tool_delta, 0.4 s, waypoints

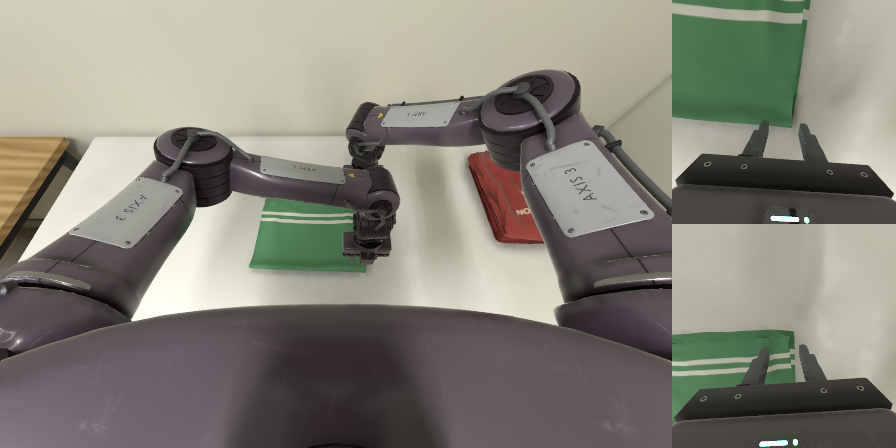R 75 649 440, 0 100 -1, 100 0 0, 42. L 71 650 237, -1 100 -1, 100 1 -1, 42. Base. Head 0 62. Camera 1512, 0 88 47, 100 0 0

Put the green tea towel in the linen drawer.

R490501548504500501500 L494500548503500502497
